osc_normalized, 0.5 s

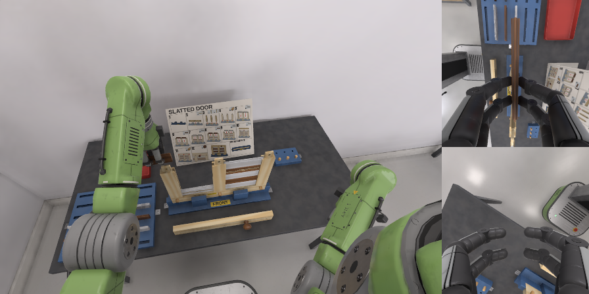R 300 -462 919, -5 -11 -99, -58 82 -6, 25, tips 18 -20 131, 18 20 131, -18 20 130, -18 -20 131. L 523 137 1087, 0 -1 -100, 100 1 0, 4, tips 18 9 146, 18 -11 146, -18 -10 146, -18 10 146. Base. Head -9 52. Camera 107 -12 1634, 61 -9 -78, -15 -99 0

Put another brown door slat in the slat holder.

[0.000, 0.003, 0.001, 0.000, 0.000, 0.000, 0.61, 0.000, 0.000, 0.000, 0.000, 0.000, 0.000, 0.000, 0.000, 0.000, 0.000, 0.000, 0.000, 0.053, 0.621, -0.279, 0.000, 0.000, 0.000, 1.00, 0.000, 0.000, 0.000, 0.000, 0.000, 0.000, 0.000, 0.000, 0.000, 0.000, 0.000, 0.000, 0.000, 0.000, 0.000, 0.000, 0.000]
